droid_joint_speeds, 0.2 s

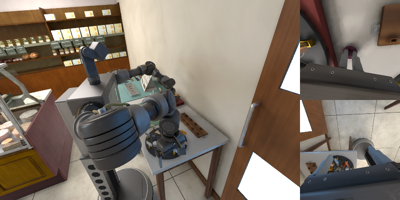R joints 137 51 -130 129 -72 21 -138, 410 -360 1142, 0 0 -100, -88 -47 0, 110. L joints 92 38 -125 83 -57 5 -46, 552 368 885, 0 0 -100, -3 -100 0, 14. Torso joints 818. Base. Camera 338 -749 1667, 2 87 -50, 99 -7 -9

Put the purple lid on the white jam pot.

[0.00, 0.01, 0.00, 0.01, 0.00, 0.00, 0.00, 0.00, 0.20, 0.06, 0.05, 0.18, -0.18, 0.04, 0.07, 1.00, 0.000, 0.000, 0.000, 0.00]
